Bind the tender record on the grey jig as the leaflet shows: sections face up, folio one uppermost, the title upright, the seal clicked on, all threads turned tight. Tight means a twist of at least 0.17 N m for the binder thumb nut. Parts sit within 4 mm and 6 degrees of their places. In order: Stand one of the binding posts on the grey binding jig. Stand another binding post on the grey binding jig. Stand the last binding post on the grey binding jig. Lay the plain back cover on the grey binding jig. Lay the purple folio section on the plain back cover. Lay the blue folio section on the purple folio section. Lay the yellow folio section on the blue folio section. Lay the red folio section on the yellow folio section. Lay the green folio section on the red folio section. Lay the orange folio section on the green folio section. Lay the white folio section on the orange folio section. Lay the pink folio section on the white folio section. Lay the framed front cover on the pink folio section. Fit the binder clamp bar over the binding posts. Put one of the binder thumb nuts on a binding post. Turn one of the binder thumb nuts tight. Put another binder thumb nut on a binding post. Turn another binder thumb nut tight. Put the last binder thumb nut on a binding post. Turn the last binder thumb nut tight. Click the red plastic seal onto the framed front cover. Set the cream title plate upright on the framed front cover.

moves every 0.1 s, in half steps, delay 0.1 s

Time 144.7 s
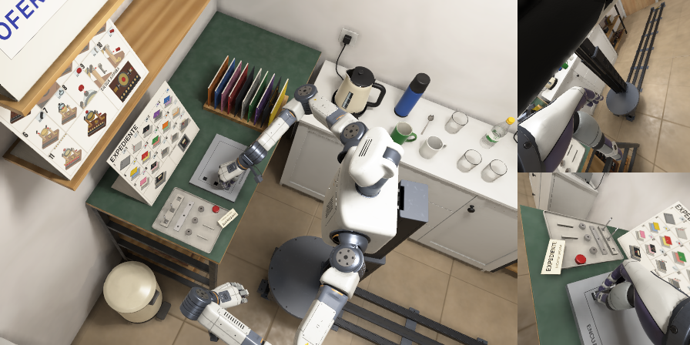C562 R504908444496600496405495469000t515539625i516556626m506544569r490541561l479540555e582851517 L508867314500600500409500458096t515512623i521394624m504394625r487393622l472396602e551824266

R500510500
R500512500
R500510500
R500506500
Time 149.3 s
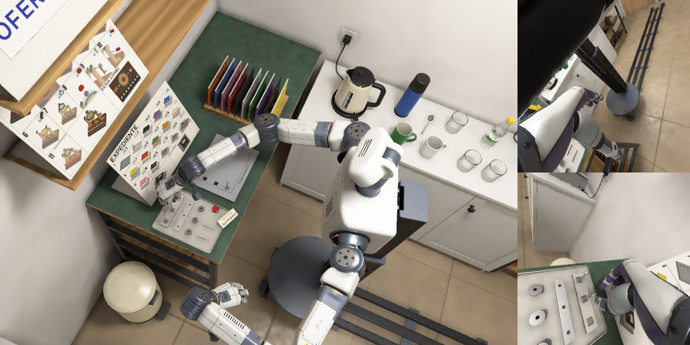C562 R449895418500600500407500464006t515531624i516562625m506543574r490541566l478539559e539843474 L508867314500600500409500458096t515512623i521394624m504394625r487393622l472396602e551824266

hold
R502506499
R501514497
R501526497
R499538498
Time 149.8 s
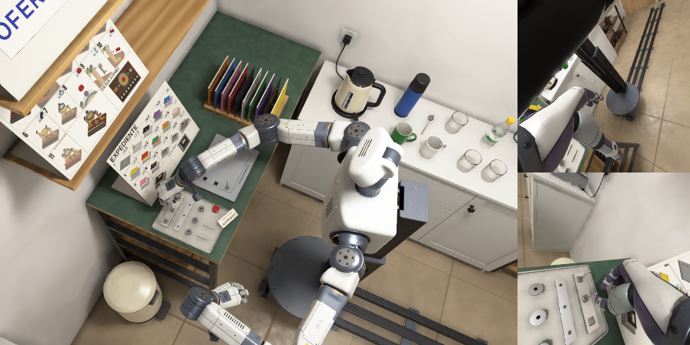C562 R449898417500600500407500464006t515531624i516562625m506543574r490541566l478539559e540845473 L508867314500600500409500458096t515512623i521394624m504394625r487393622l472396602e551824266

R500546500
R500548500
R500544500
R502538499
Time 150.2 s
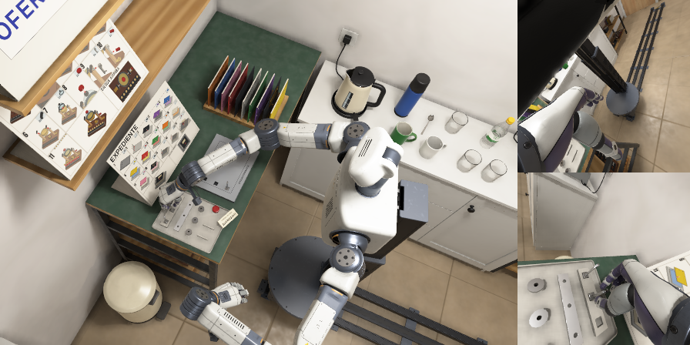C562 R449907417500600500407500464006t515531624i516562625m506543574r490541566l478539559e540848471 L508867314500600500409500458096t515512623i521394624m504394625r487393622l472396602e551824266

R500524500
R500514500
R500506500
hold
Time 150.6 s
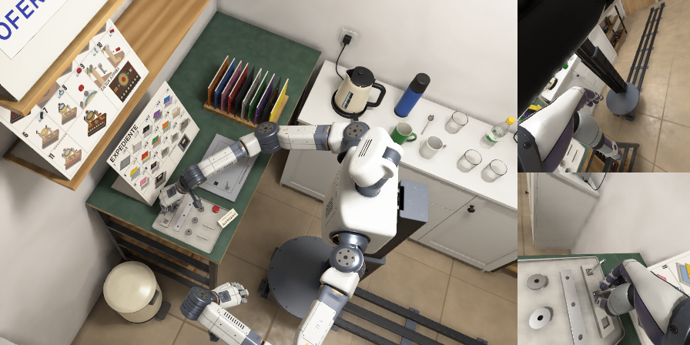C562 R449911417500600500407500464006t515531624i516562625m506543574r490541566l478539559e541851469 L508867314500600500409500458096t515512623i521394624m504394625r487393622l472396602e551824266

hold
Rt500504500i500496500
hold
Rt500504500i500496500
Rt500504500i501496500
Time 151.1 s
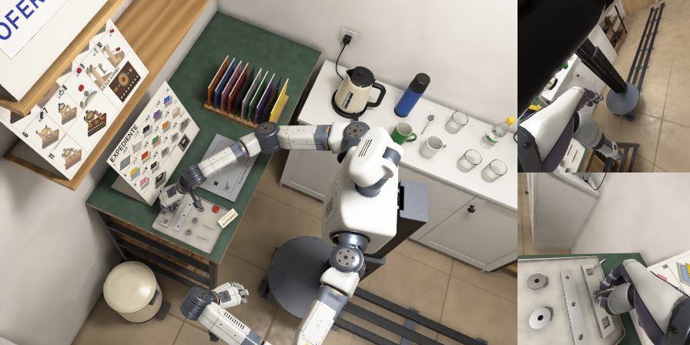C562 R449911417500600500407500464001t515535624i516559625m506543574r490541566l478539559e541851469 L508867314500600500409500458096t515512623i521394624m504394625r487393622l472396602e551824266

Rt500504500i501496500
Rt500504500i501495500
Rt500499500
Rt500504498i500496498m500500499
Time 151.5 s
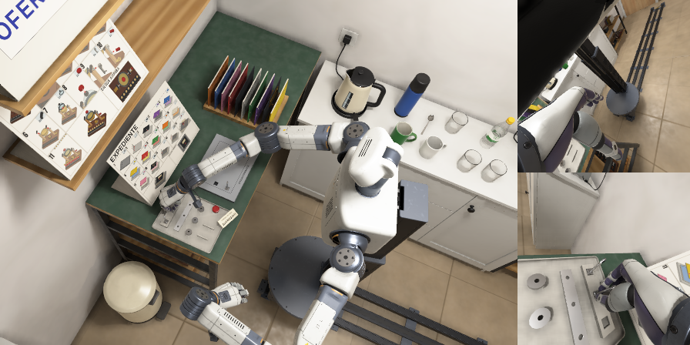C562 R449911417500600500407500464000t515537625i517556626m506543574r490541566l478539559e541851469 L508867314500600500409500458096t515512623i521394624m504394625r487393622l472396602e551824266

Rm500500497r500500498l501500498
Rt500508498i500497499r500500497
Rt501506499i501496499m500500497l501500497
Ri501495499m500500497r500500497
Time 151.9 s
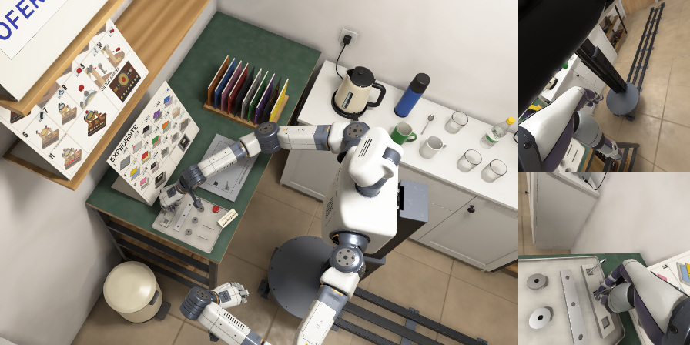C562 R449911417500600500407500464000t515539624i516555626m506543572r490541563l479539557e541851469 L508867314500600500409500458096t515512623i521394624m504394625r487393622l472396602e551824266

Rr500501498l500501498
hold
hold
hold
R500498500
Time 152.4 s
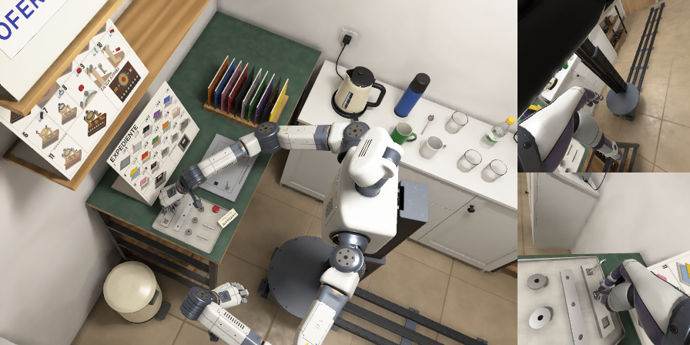C562 R449911417500600500407500464000t515538624i516555626m506543569r490541561l479540555e541851469 L508867314500600500409500458096t515512623i521394624m504394625r487393622l472396602e551824266

R500492500
R500480500
R501466502e495482516
R512458509e500480534
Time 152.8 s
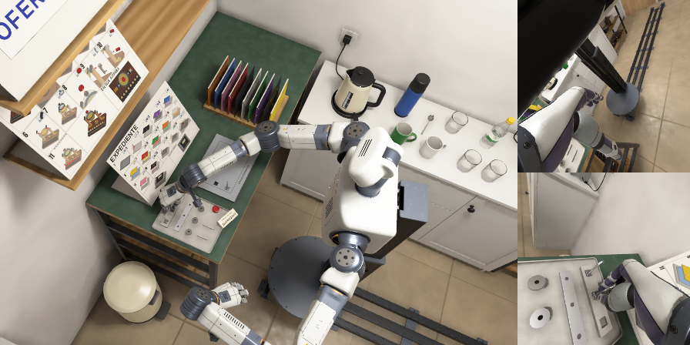C562 R449908417500600500407499464000t515538624i516555626m506543569r490541561l479540555e541850470 L508867314500600500409500458096t515512623i521394624m504394625r487393622l472396602e551824266

R529454520
R551458538
R573466554
R587478564
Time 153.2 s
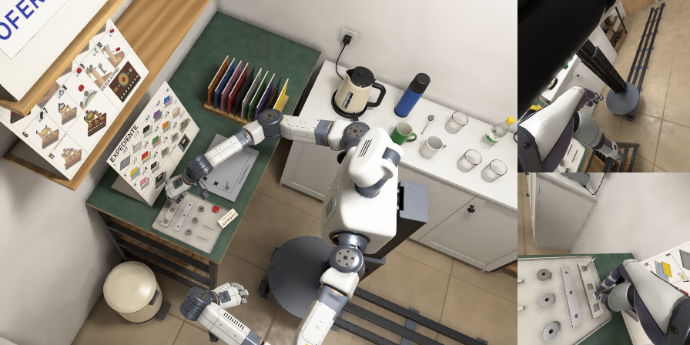C562 R457899423499600500407499464000t515538624i516555626m506543569r490541561l479540555e544847481 L508867314500600500409500458096t515512623i521394624m504394625r487393622l472396602e551824266

R593488566
R596498568
R596508568e580494584
R586518562
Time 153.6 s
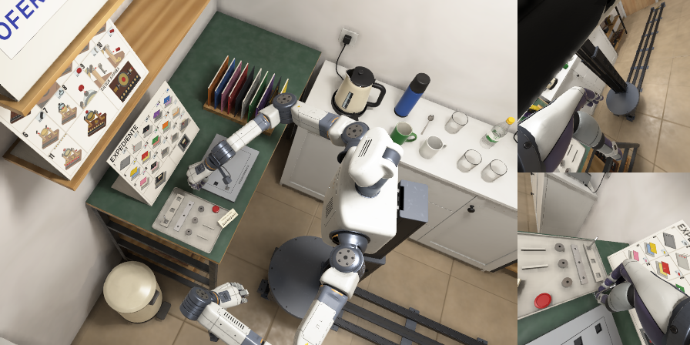C562 R477897438499600500407499464000t515538624i516555626m506543569r490541561l479540555e558848502 L508867314500600500409500458096t515512623i521394624m504394625r487393622l472396602e551824266

R574528553
R552538538
R527540520
R511534508
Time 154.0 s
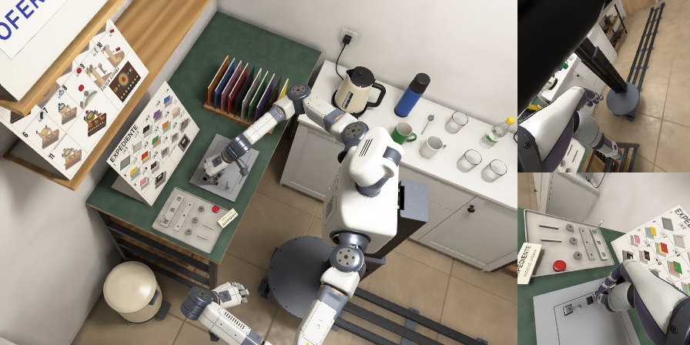C562 R491903448499600500407499464000t515538624i516555626m506543569r490541561l479540555e573848514 L508867315500600500409500458096t515512623i521394624m504394625r487393622l472396602e551824266

R504522503
R501512502
hold
hold
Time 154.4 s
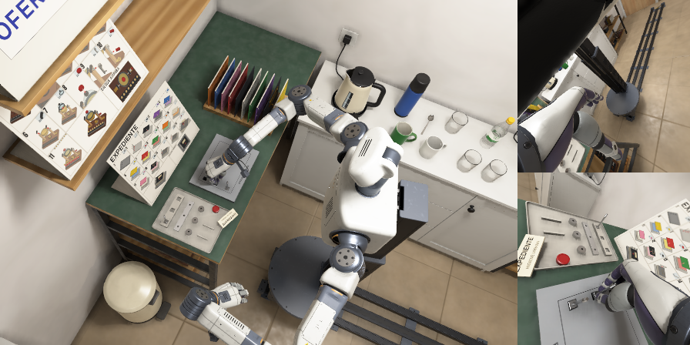C562 R492908449500600500407500464000t515538624i516555626m506543569r490541561l479540555e575849515 L508867314500600500409500458096t515512623i521394624m504394625r487393622l472396602e551824266

hold
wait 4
R502500499499502503500
R502500499497504504500
R503502501497504506500
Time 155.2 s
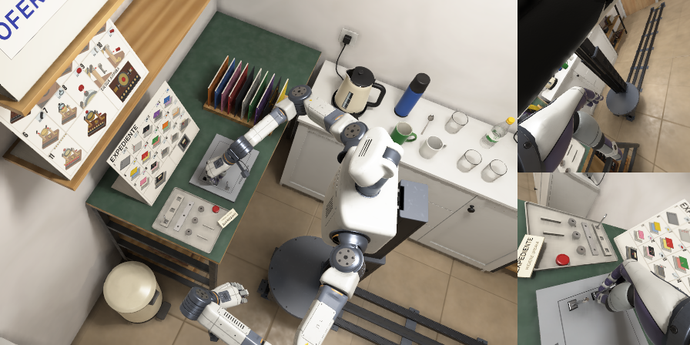C562 R492908449499600499406498465000t515538624i516555626m506543569r490541561l479540555e575850515 L508867314500600500409500458096t515512623i521394624m504394625r487393622l472396602e551824266

R501502502495506507500
R501502502497508506500
R501500502496506505500
R502504499
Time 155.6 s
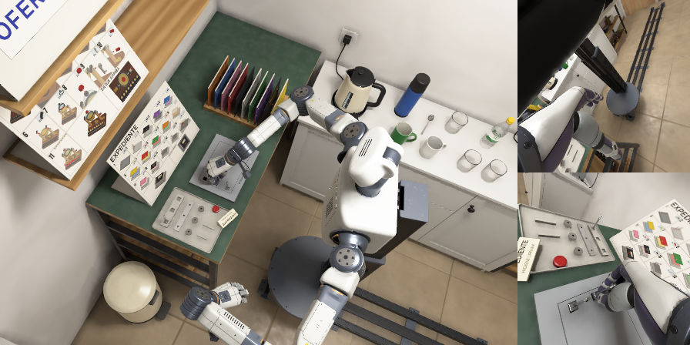C562 R492908449494600496405493469000t515538624i516555626m506543569r490541561l479540555e578851515 L508867315500600500409500458096t515512623i521394624m504394625r487393622l472396602e551824266

R500506500
R500510500
R500512500
R500510500
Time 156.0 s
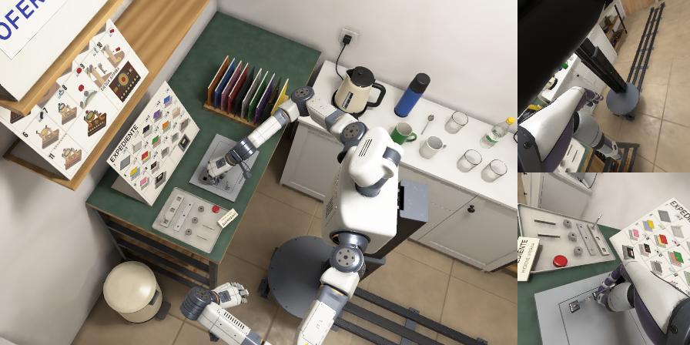C562 R492910449493600495405492470000t515538624i516555626m506543569r490541561l479540555e579852515 L508867314500600500409500458096t515512623i521394624m504394625r487393622l472396602e551824266

R500506500
hold
hold
hold
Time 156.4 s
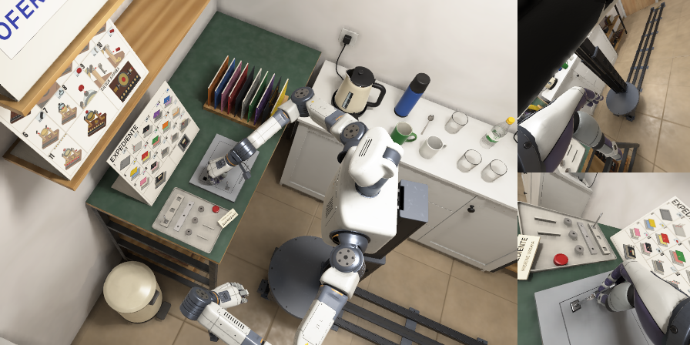C562 R492911449493600495405492470000t515538624i516555626m506543569r490541561l479540555e579853515 L508867314500600500409500458096t515512623i521394624m504394625r487393622l472396602e551824266

hold
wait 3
Rt500502499i500497499
Rt500499500i500499500
Rt500498500i500502500
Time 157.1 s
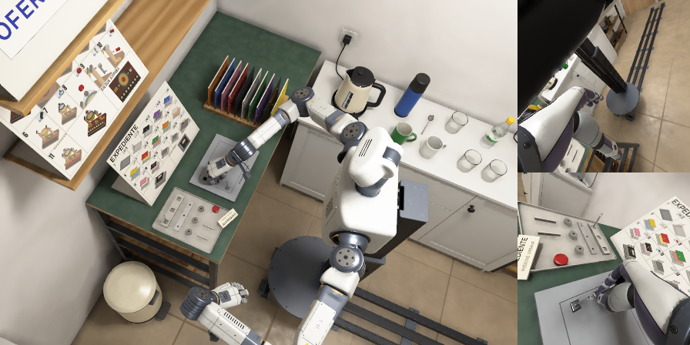C562 R492911449493600495405492470000t515538624i516555626m506543569r490541561l479540555e579853515 L508867314500600500409500458096t515512623i521394624m504394625r487393622l472396602e551824266

Rt500496500i500504500
Rt500494500i499508500m500500501r500500501l500500501
Rt500495500i499506500m500500502r500500502l500499502
Rm500500502r500499503l500499503
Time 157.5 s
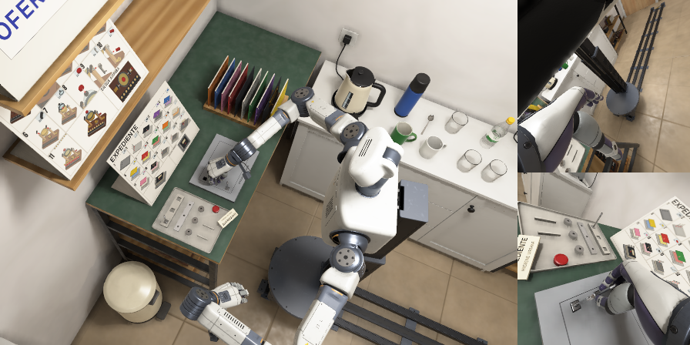C562 R492911449493600495405492470005t515533624i516561626m506543570r490541562l479540556e579853515 L508867314500600500409500458096t515512623i521394624m504394625r487393622l472396602e551824266

Rm500500502r500499503
Rm500500502l500500502
Rm500500502r500500502
Rm500500502
R500496500
R500484500
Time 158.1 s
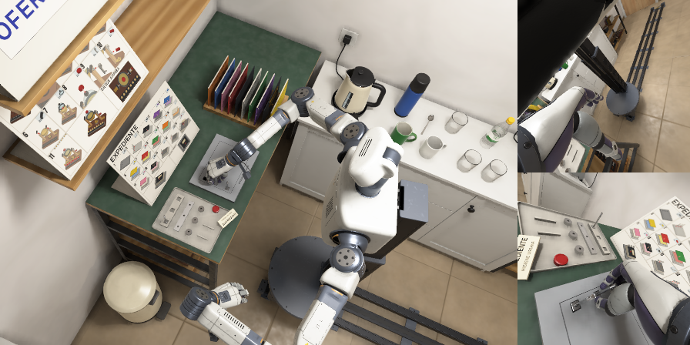C562 R492911449493600495405492470007t515531624i515563626m507543574r490540566l478539559e579853515 L508867314500600500409500458096t515512623i521394624m504394625r487393622l472396602e551824266

R500466500
R498446496
R492428493e483470507
R478428480502504499500e465474494
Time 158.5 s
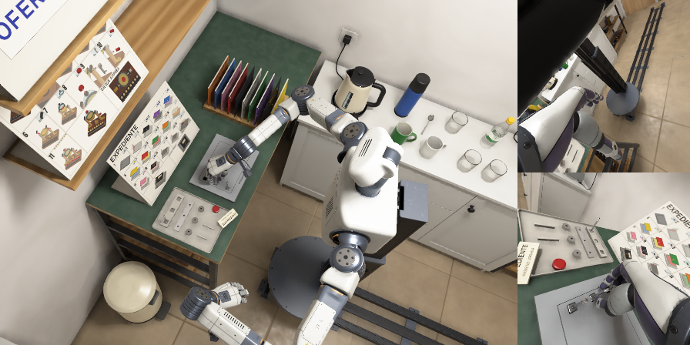C562 R492902448493600495405492470007t515531624i515563626m507543574r490540566l478539559e577848516 L508867315500600500409500458096t515512623i521394624m504394625r487393622l472396602e551824266

R453438460502506499500e438486470
R429456436501508497500
R410474422502510495500
R400486413503512496500
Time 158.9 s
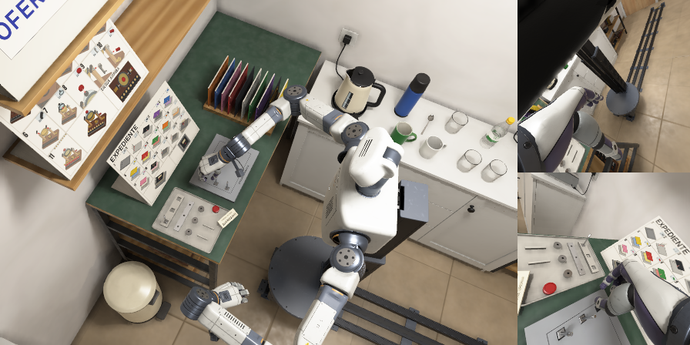C562 R483890440494600496404493474007t515531624i515563626m507543574r490540566l478539559e566847510 L508867315500600500409500458096t515512623i521394624m504394625r487393622l472396602e551824266

R398492410503512496500
R400500409503512496500
R400506409504512498500e424480368
R409516420502510499500e443480374
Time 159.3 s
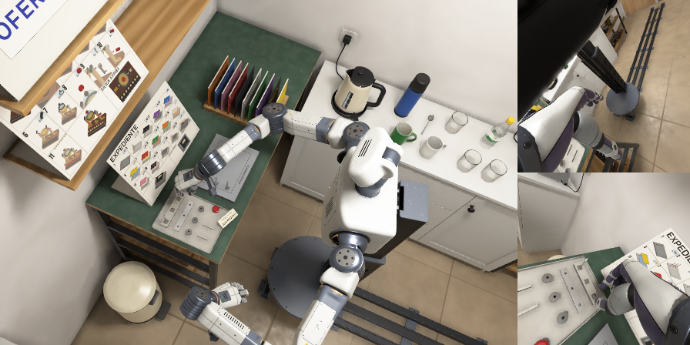C562 R461888421498600498402498482007t515531624i515563626m507543574r490540566l478539559e545846485 L508867315500600500409500458096t515512623i521394624m504394625r487393622l472396602e551824266

R422524433502508499500e458480382
R447528454503506501500e474488407
R470522475501504502500
R487514493
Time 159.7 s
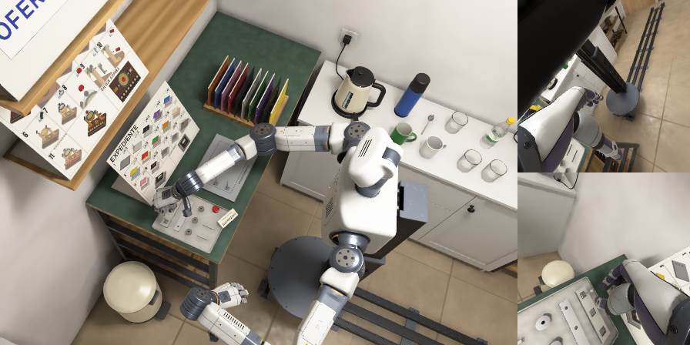C562 R445893406501600500401501488007t515531624i515563626m507543574r490540566l478539559e535842460 L508868314500600500409500458096t515512623i521394624m504394625r487393622l472396602e551824266

hold
R499504503
hold
hold
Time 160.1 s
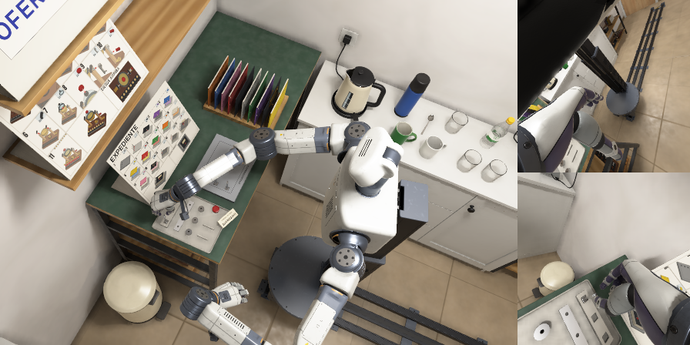C562 R443895405500600499401500489007t515531624i515563626m507543574r490540566l478539559e535842457 L508867315500600500409500458096t515512623i521394624m504394625r487393622l472396602e551824266

hold
R500500500
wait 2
R500506500
R500514500
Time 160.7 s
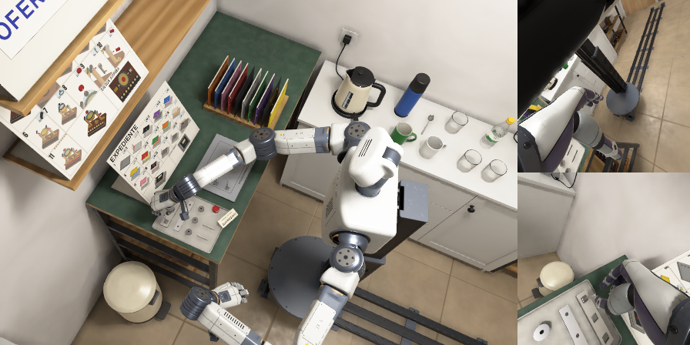C562 R443895405500600499401500489007t515531624i515563626m507543574r490540566l478539559e535842457 L508867314500600500409500458096t515512623i521394624m504394625r487393622l472396602e551824266

R500526500
R501538497e501508490
R501546497e500502491
R500546500e499500489
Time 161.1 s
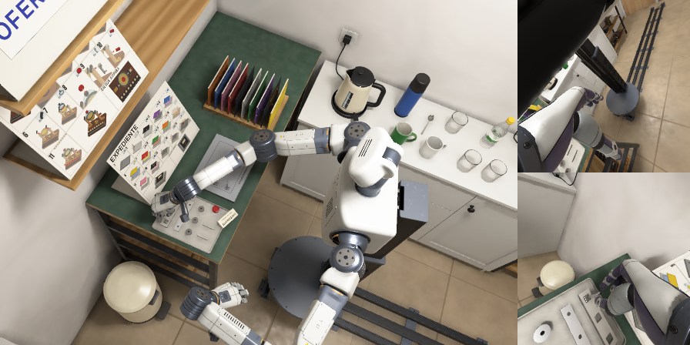C562 R443900405500600499401500489007t515531624i515563626m507543574r490540566l478539559e536844455 L508867314500600500409500458096t515512623i521394624m504394625r487393622l472396602e551824266

R498542501e500502488
R500538500e501506486
R500526500
R500514500
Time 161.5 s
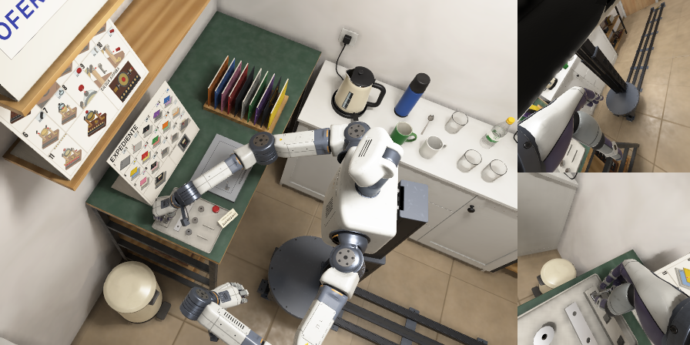C562 R443909405500600499401500489007t515531624i515563626m507543574r490540566l478539559e536844453 L508867314500600500409500458096t515512623i521394624m504394625r487393622l472396602e551824266

R500506500
hold
R500500500
hold
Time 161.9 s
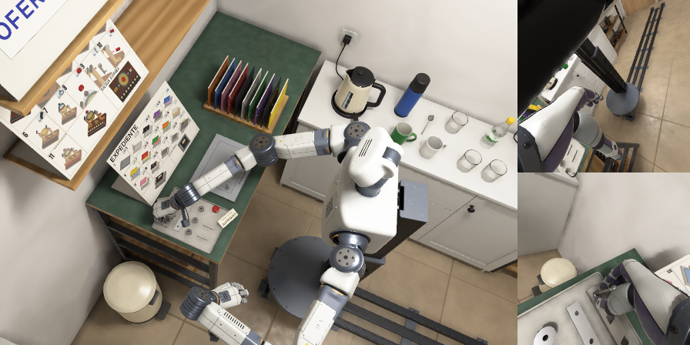C562 R443911405500600499401500489007t515531624i515563626m507543574r490540566l478539559e536845452 L508867314500600500409500458096t515512623i521394624m504394625r487393622l472396602e551824266

Rt500505500i500494500
hold
Rt500505500i501493500
Rt500505500i501493500
Rt500505500i501494499
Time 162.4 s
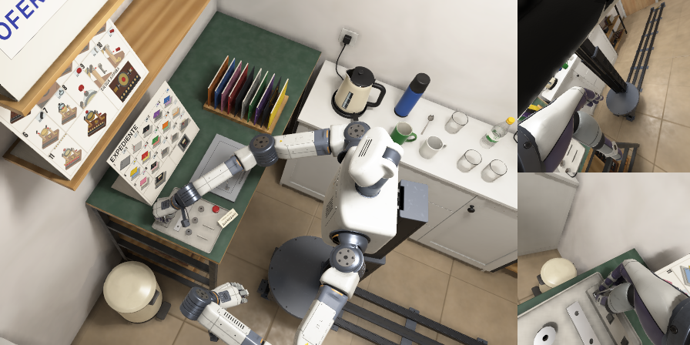C562 R443911405500600499401500489000t515536625i516556626m507543574r490540566l478539559e536845452 L508867314500600500409500458096t515512623i521394624m504394625r487393622l472396602e551824266

Rt500502500i500497499
Rt501505498i501494498m500500499r500500499
Rm500500497r500500497l501500498
Rt500506498i501493498
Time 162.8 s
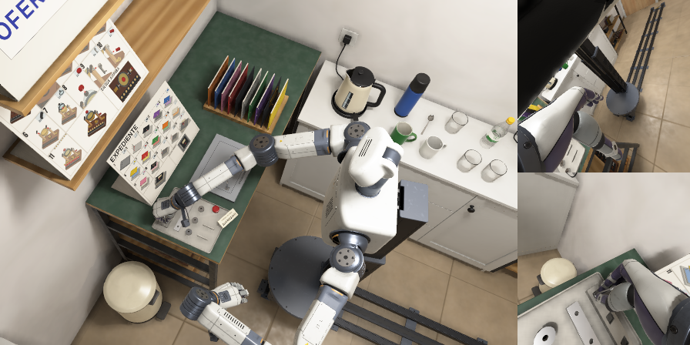C562 R443911405500600499401500489000t515537625i516554626m507543573r490540565l478539559e536845452 L508867314500600500409500458096t515512623i521394624m504394625r487393622l472396602e551824266

Rm500500497r500500497l500500497
hold
Rm500500498r499501498l500501498
hold
hold
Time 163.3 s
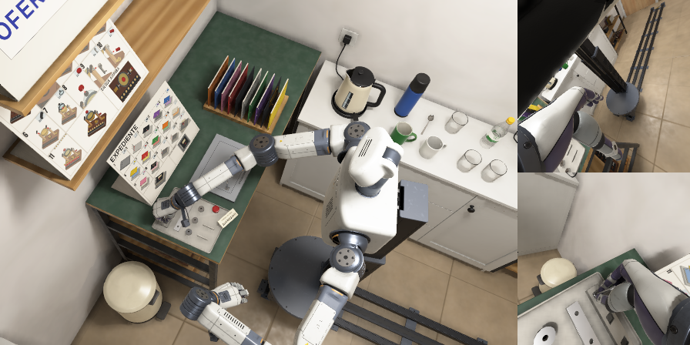C562 R443911405500600499401500489000t515537625i516554626m507543569r490541561l478540555e536845452 L508867314500600500409500458096t515512623i521394624m504394625r487393622l472396602e551824266

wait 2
R500498500
R500490500
R500482500
R502468504500498500500
R505458509500494500500
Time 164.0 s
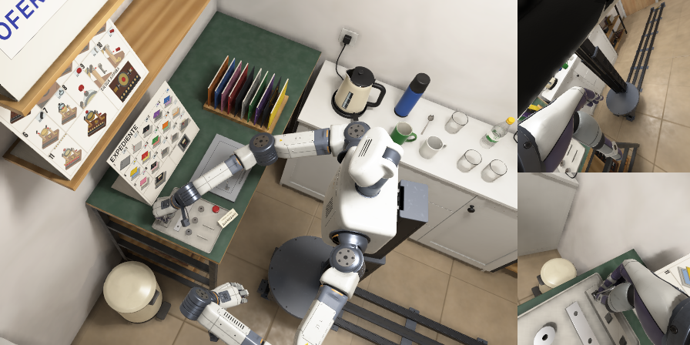C562 R443909405500600499401500489000t514537625i516554626m507543569r490541561l478540555e536845453 L508867314500600500409500458096t515512623i521394624m504394625r487393622l472396602e551824266

R516456521500482500500t502506498
R529460537500468500500
R539468554500452500500
R547476565500442500500e527492604
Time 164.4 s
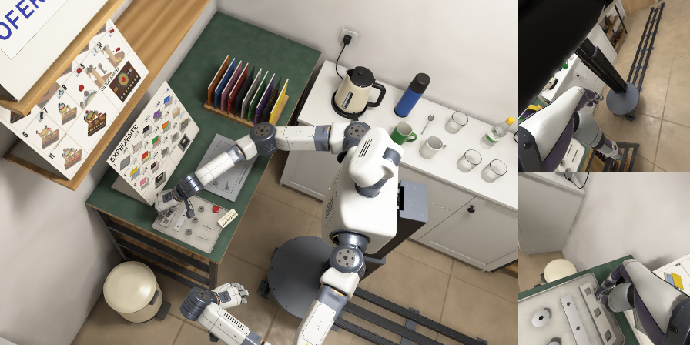C562 R448900410499600500404499471000t515537624i516554626m507543569r490541561l478540555e538842471 L508868314500600500409500458096t515512623i521394624m504394625r487393622l472396602e551824266

R552484570499438498500
R552488570499436498500
R553492569499434498500
R553496569499434498500
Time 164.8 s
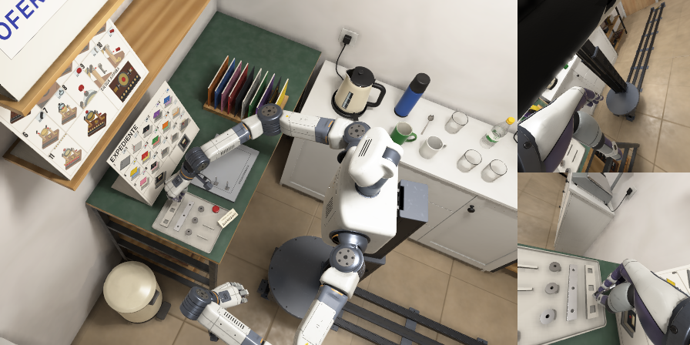C562 R457897424499600500423500436000t515537624i516554626m507543569r490541561l478540555e543842485 L508867315500600500409500458096t515512623i521394624m504394625r487393622l472396602e551824266

R552502570499436498500
R552508570499436498500
R553512572499436498500
R553516569499436498500
